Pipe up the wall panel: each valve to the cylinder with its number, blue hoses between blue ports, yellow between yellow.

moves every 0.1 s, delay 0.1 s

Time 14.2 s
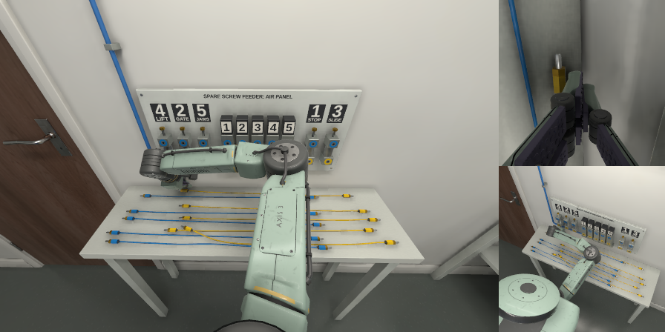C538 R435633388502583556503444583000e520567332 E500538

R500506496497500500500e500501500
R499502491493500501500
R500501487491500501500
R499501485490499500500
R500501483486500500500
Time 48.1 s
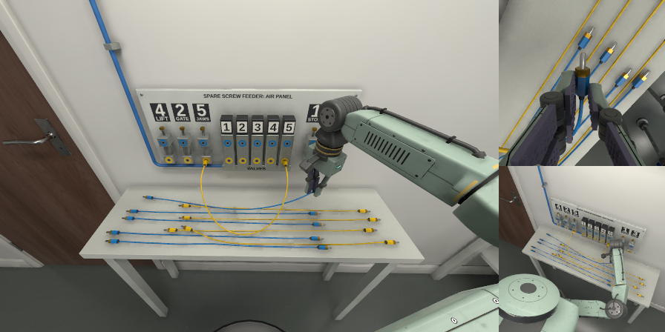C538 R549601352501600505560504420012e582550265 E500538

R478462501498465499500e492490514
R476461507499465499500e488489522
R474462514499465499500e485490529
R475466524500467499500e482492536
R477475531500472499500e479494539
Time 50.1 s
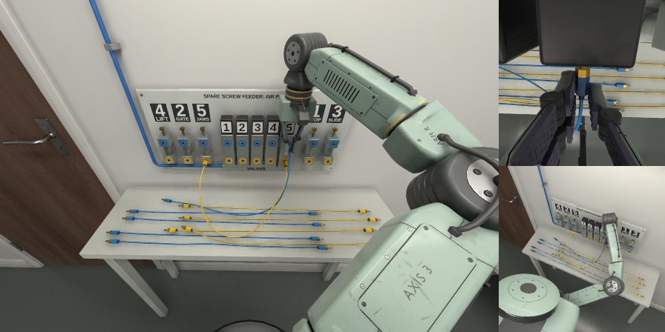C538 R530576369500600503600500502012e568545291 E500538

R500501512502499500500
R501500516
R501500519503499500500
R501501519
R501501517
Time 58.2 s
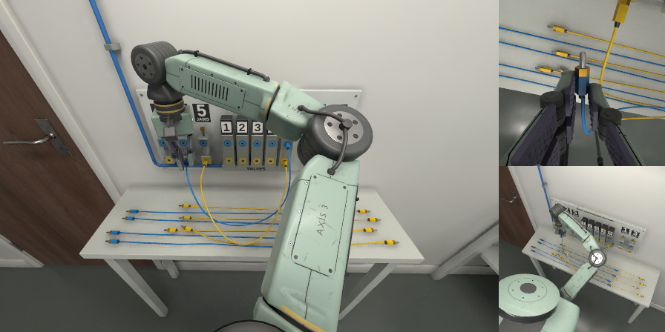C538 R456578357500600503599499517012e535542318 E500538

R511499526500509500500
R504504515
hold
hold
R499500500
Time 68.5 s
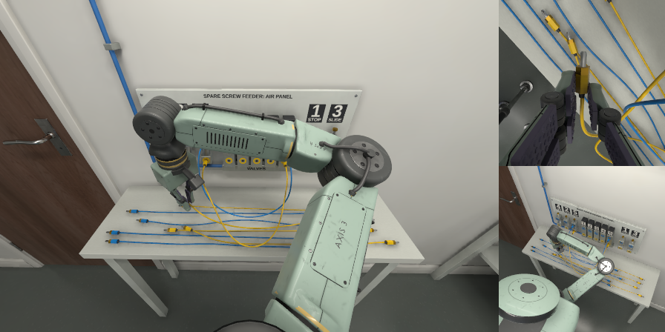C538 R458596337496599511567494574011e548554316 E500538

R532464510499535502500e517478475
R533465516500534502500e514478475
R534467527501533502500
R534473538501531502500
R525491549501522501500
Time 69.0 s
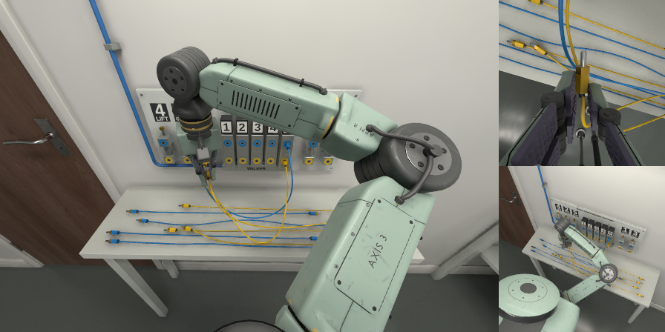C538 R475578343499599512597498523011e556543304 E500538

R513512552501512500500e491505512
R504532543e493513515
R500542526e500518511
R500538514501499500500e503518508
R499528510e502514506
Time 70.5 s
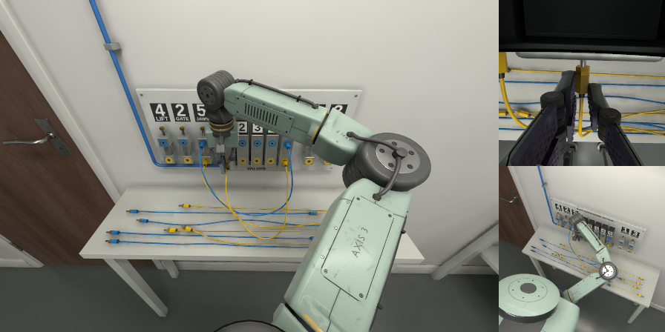C538 R482594369500599513600499501011e554551310 E500538

R500501509501500500500
R501500507
R501500505502501500508
R501500502504501500500
R500500500507500500500
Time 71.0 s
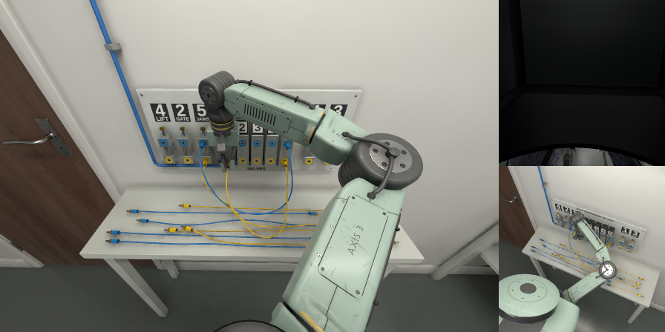C538 R482594372500599513600499501012e553551312 E500538

R500501500511500500500
R500501500513500500500e512496487
R501501500511500500500
R501501500507500500500
hold
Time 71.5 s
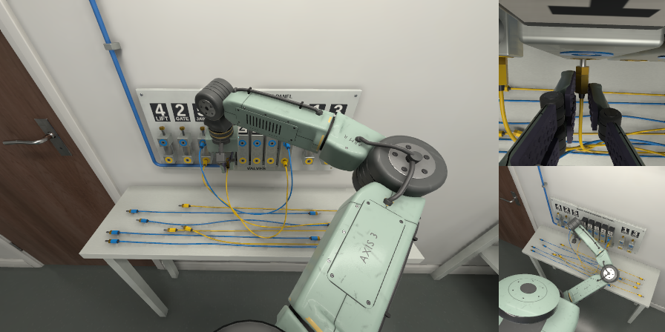C538 R482595372501595530600499501012e558550307 E500538

R500500500502500500500
hold
R500500501500500500490
hold
hold
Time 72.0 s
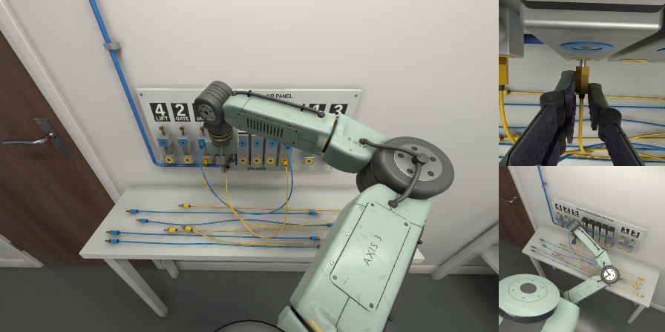C538 R482595371501595533600499501012e559550306 E500538

hold
hold
hold
hold
hold
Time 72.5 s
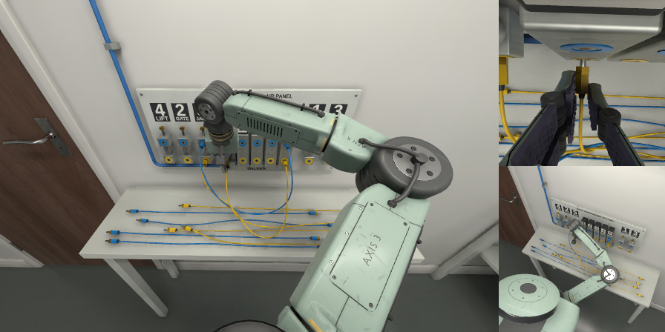C538 R482595371501595532600499501011e559550306 E500538

R501498503496500500500
R501497507492499501500
R501497510
R501499512
R501500514
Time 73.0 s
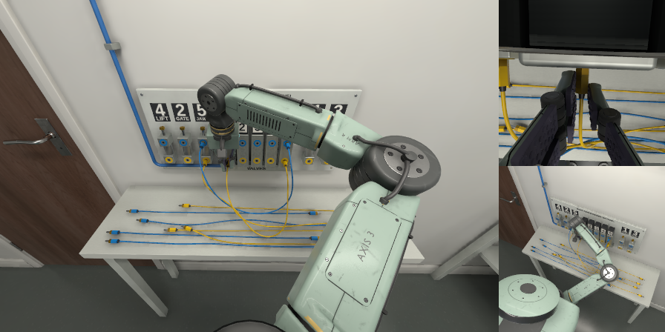C538 R482594373499597524600500502011e556551309 E500538

R501501515503500499500
R501501513
R501501514
R501501514504501501500
R501501512
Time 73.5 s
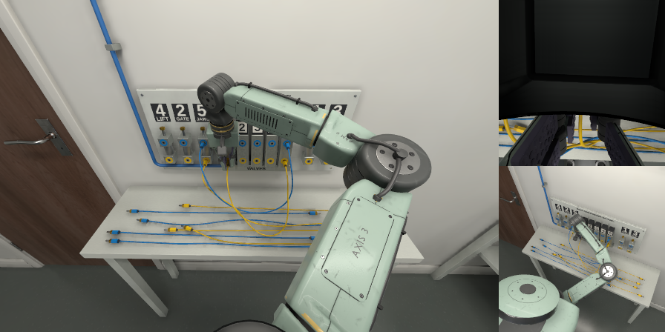C538 R482594374501597522600499503011e555551311 E500538

R501500505503502501500e503496496
R500500498502502501500
R500500497
R500500497500501500500
hold
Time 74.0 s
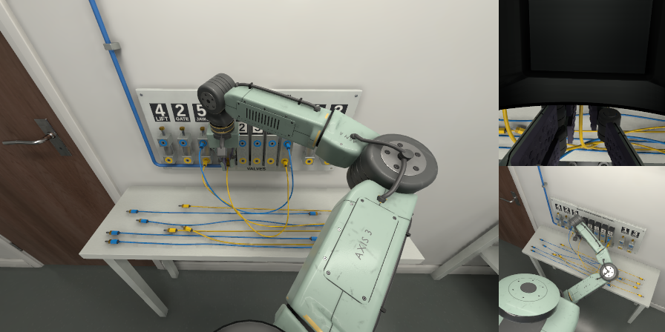C538 R482594373500597524600500502011e556550309 E500538

hold
R500500498499500500512
hold
hold
hold
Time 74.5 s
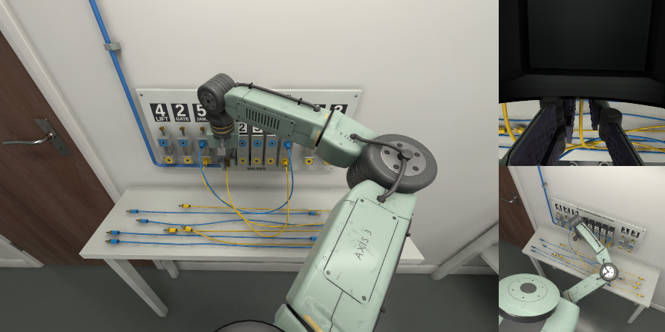C538 R482594373500597523600500501015e556550309 E500538

R500498498
R501489490500502500500
R505479480500505500500
R517476469499509500500e513484478
R531478463498513500500e522485467
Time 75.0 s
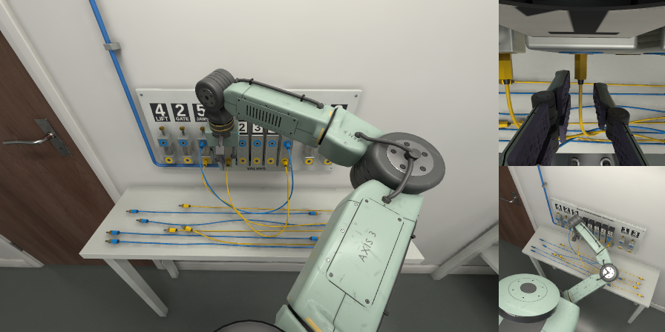C538 R483590369501597523600500498023e557548307 E500538

R544484463497517500500e528489460
R552489466497519500500
R558494470496521501500
R560497474496522501517e527503455
R562501477496524501500e524503454
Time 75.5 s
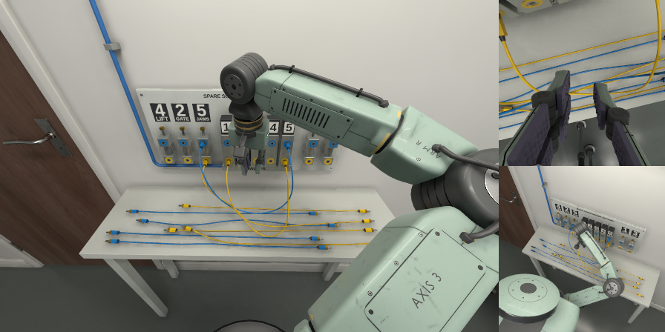C538 R504582352506598519595500470023e571544287 E500538

R562504480497525501500e521505455
R563508484497525502500e518508459
R562512488497525502500e514510464
R562516493497525502500e512511469
R562520497497526502500e510512475
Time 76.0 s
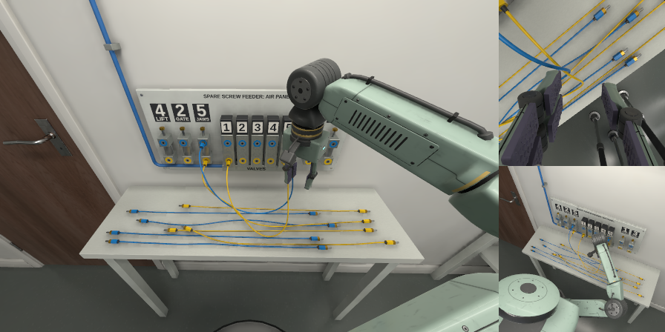C538 R536585342509599510574501433040e581548265 E500538

R559524502498525502500e508512482
R558528505498525502500e507514487
R557531508499524502500e506516493
R554533510499522502500e505516498
R552536512499521502500e505519503
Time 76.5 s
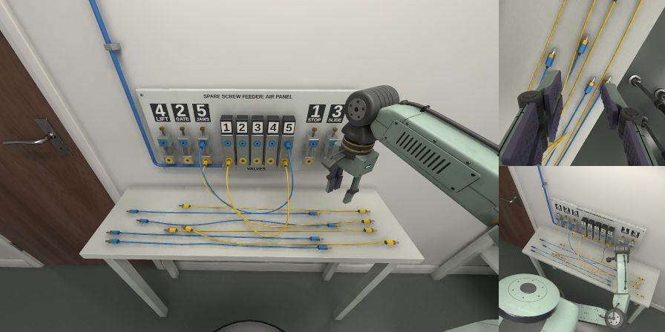C538 R567597343507600503538500407040e586555256 E500538

R549537514500519502500e504519507
R546539515500518501500
R539538513500515500500
R527534510501510500500
R518529508501506500500
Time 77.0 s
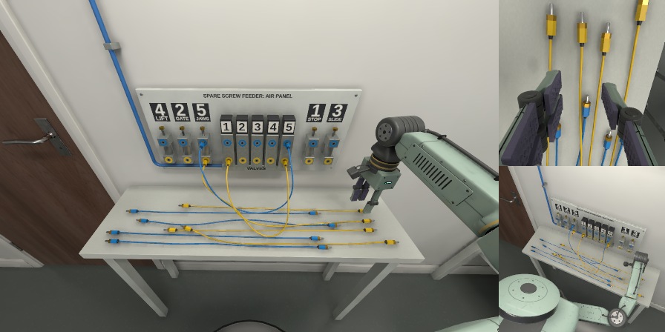C538 R591616349503600499505499400040e588565260 E500538

R509518505
hold
hold
hold
R504509498500497500481e501502496
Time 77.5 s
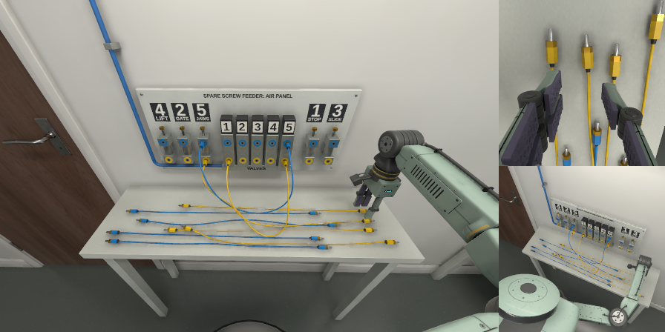C538 R596624351503600500500500400040e588570261 E500538

R507518495500495500500e502506494
R507524495500495500500e502510492
R505523497500496500500
R503519499
R501513499
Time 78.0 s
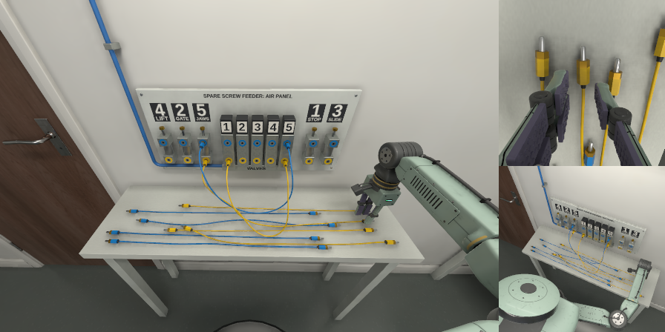C538 R598632349503600500506500400022e589573259 E500538

R500509500
R500506500
hold
R500502500500500500479
hold
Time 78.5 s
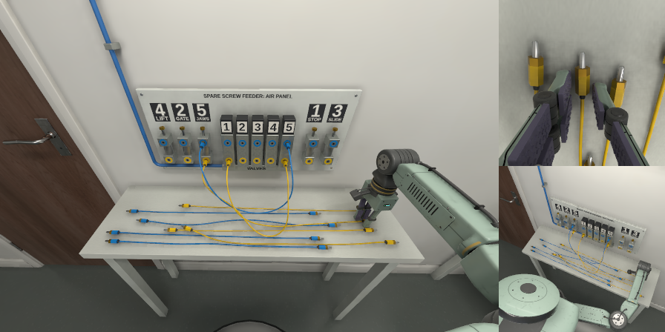C538 R599636349503600500507500400021e589576259 E500538

hold
R500502499
hold
hold
hold
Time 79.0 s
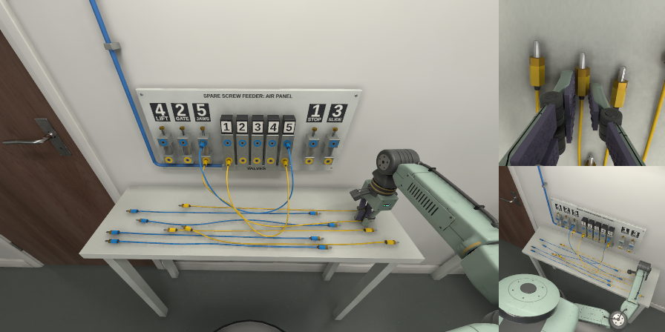C538 R599636350502600501507500400013e589576259 E500538

hold
hold
hold
R496488498500497500500
R491473496501492500500
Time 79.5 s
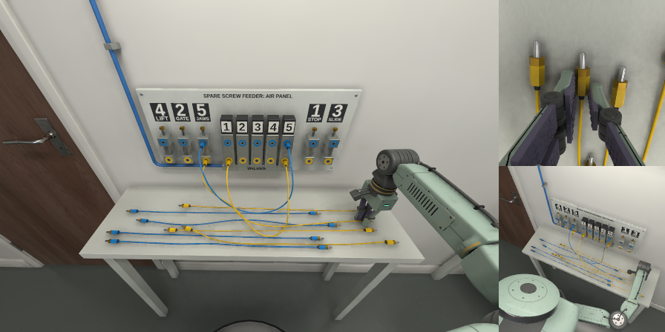C538 R599637350503600501507500400012e589576259 E500538

R482456495503484500500e499478488
R475450492503476501500e499477486
R470448491504470502500e499481486
R468449490504466502500e499485487
R468452490504465503500e498487490
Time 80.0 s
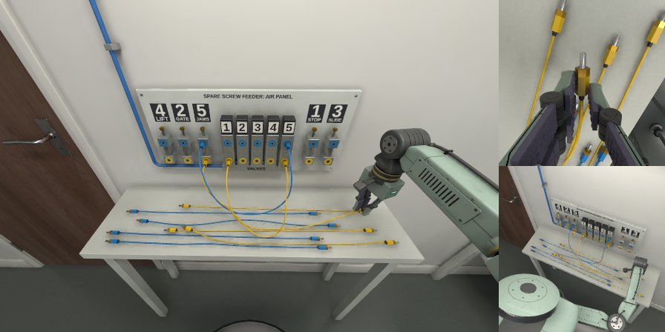C538 R589617346501600506538505408012e589568253 E500538

R468454491503465504500e498490494
R467456491503465504500e498492499
R466456492503465504500e496483501
R463456496502465505500e494477507
R461457503501466505500e493480518
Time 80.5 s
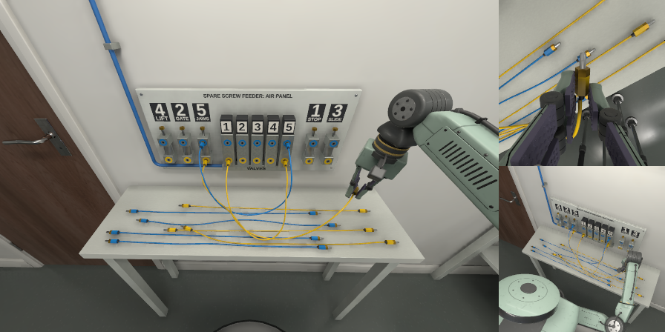C538 R572592341491599511584513448012e588560250 E500538

R459461516501467505500e492487535
R460467529501470505500e488488550
R470484545500477504500e485494557
R484507552500487502500e485503554
R495531544e492515537
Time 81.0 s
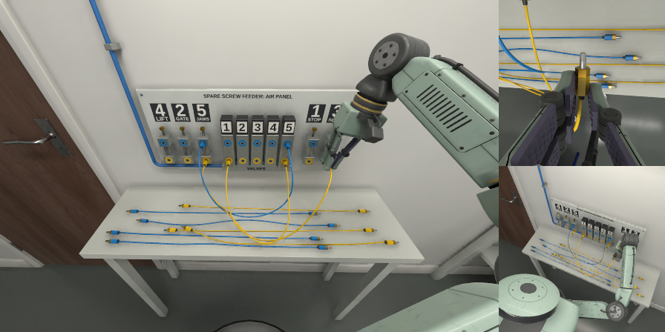C538 R553575352479598504598521498012e582553269 E500538

R499543528e500521517
R501541517e504522506
R501530512e503516503
R501516507e501507502
R501506502500500500500
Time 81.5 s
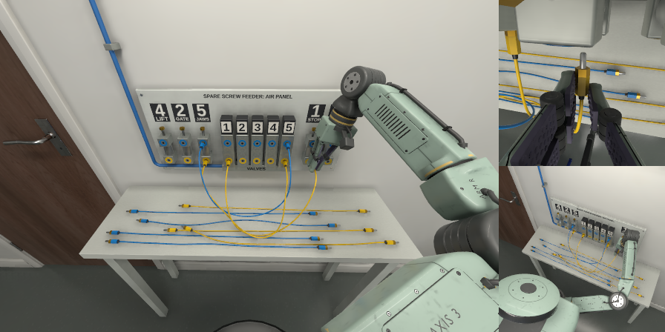C538 R551591366478597503597522503012e581561280 E500538

R501500500
hold
hold
hold
hold
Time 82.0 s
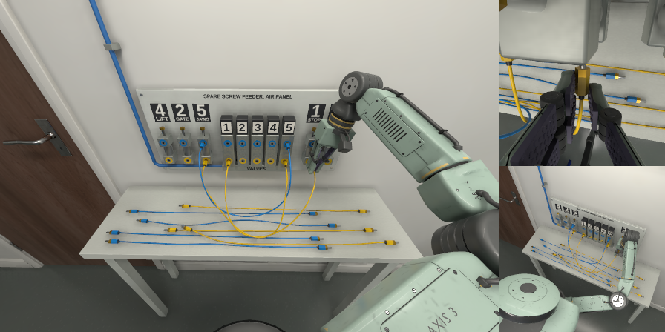C538 R551593367478597503597522503012e581562281 E500538

hold
R500502503
R501504506
R501505507
R501504508
